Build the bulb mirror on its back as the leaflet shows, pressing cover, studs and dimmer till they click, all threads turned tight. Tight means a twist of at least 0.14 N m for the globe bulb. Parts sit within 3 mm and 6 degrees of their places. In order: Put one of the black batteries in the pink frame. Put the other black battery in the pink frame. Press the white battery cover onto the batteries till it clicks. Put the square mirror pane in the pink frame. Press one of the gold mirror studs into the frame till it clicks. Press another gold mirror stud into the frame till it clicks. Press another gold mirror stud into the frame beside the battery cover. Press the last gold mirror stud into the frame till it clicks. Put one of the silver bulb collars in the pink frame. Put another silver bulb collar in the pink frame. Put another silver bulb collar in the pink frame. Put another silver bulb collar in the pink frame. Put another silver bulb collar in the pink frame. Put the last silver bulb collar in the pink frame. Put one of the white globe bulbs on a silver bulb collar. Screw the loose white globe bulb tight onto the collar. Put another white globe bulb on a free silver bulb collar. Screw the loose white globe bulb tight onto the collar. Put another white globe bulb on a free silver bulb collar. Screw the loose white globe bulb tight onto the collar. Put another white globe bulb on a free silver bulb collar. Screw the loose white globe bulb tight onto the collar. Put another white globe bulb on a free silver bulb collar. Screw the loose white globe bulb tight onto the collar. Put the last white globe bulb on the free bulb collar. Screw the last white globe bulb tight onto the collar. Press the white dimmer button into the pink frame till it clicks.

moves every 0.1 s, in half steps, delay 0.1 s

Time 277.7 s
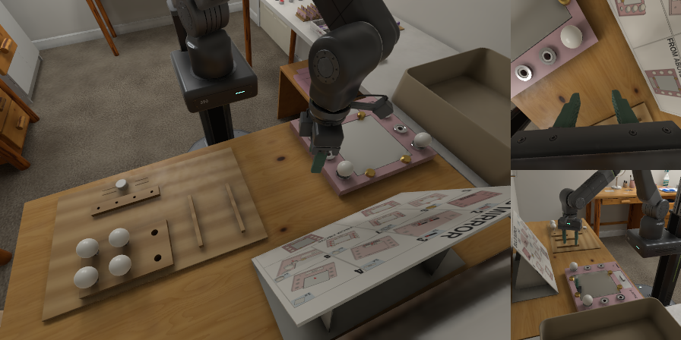C553 R523604333500600500499500400048e495485397

R388494463499430502500
R390498464500430500500
R392500465500430500500
R392498465499430502500
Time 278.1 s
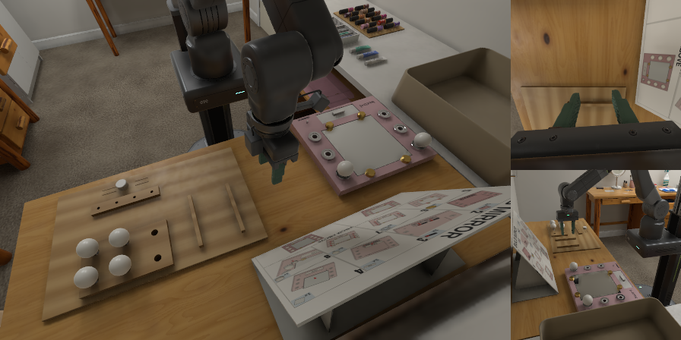C553 R499603325501600500550500413048e483483393

R392498465499432502500
R394500465499432502500
R394500465499430502500
R392498465499430502500
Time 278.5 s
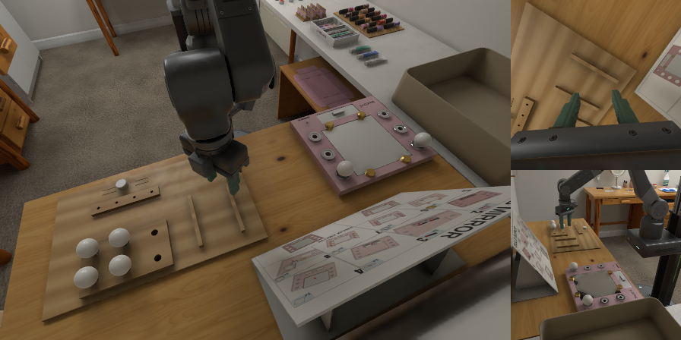C553 R475603317500600500586500450048e472484387

R392498465500430500500
R392502465500432500500
R390508464499436502500
R392518465499444502500
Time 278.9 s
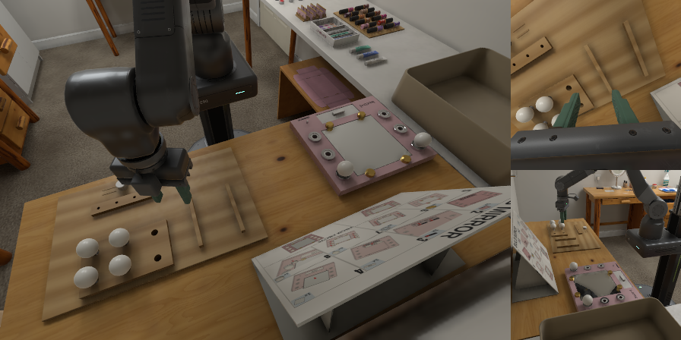C553 R450603309501600500600499500048e461487381

R397532467499458502500
R411542471499472502500
R429544478498486499500
R448536484498494499500
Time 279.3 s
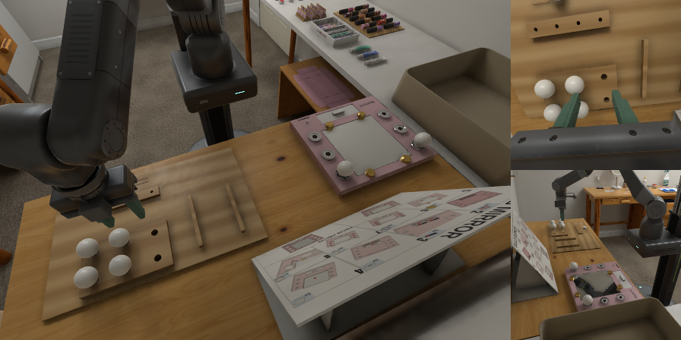C553 R428610301500600501594500533048e450495372

R467526491
R482514496
R494504498
hold
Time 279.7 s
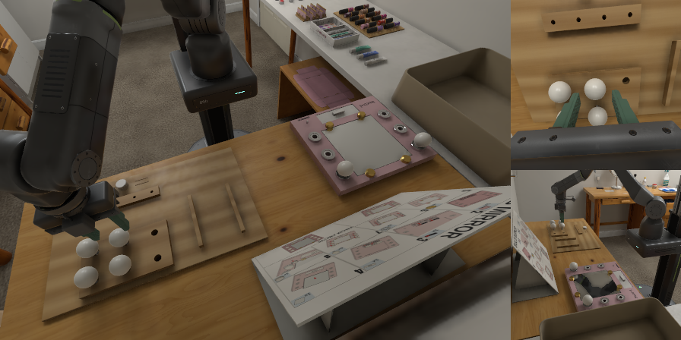C553 R419617298501600500594499535048e445501367

hold
hold
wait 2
R505498504
hold
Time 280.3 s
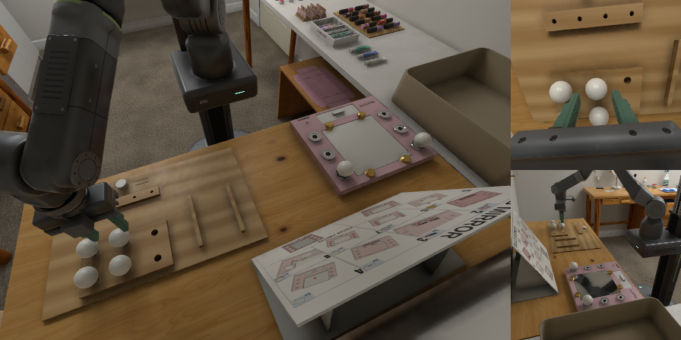C553 R419617298500600500594500535048e445501367

hold
hold
R501508503
R501520503
